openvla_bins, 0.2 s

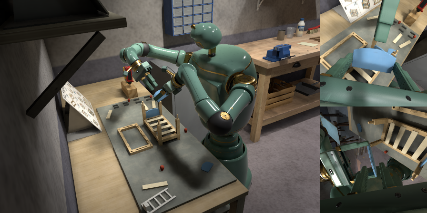R -35 -103 1196, 62 79 -3, -53 45 72, 27. L 10 -60 1184, -54 44 72, 58 -42 69, 91. Base. Camera 763, -7 -87 -48

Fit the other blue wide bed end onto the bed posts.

128 128 128 128 128 128 63 127 129 128 128 128 128 189 128 128 128
